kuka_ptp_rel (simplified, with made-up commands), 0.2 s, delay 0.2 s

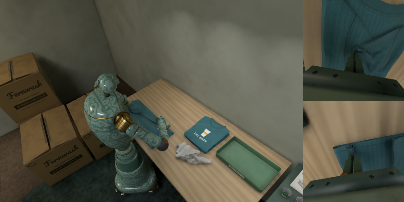R joints 41 37 -74 103 64 -91 -1, 391 -158 32, 18 2 -98, -98 -6 -18, 5. L joints 16 72 -66 127 49 -71 -1, 248 324 38, 16 2 -99, 98 6 16, 3. Torso joints 424. Base. Camera -119 -1101 1428, 31 68 -67, 84 -52 -14

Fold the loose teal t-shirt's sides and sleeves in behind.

R: PTP_REL {A1 0.03, A2 0.00, A3 0.01, A4 0.02, A5 0.05, A6 -0.05, A7 0.02}
R: GRIP(18.1)
L: GRIP(17.6)
